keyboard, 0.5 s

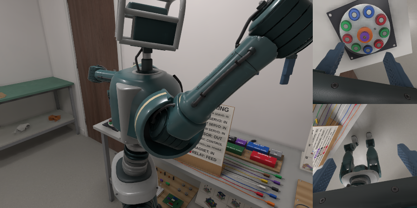R 352 145 601, 0 100 0, 21 0 -98, 110. L -295 546 1333, 1 100 0, -94 1 -33, 70. Base. Camera 701, 0 37 93, 100 0 0

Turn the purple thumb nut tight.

L> r16
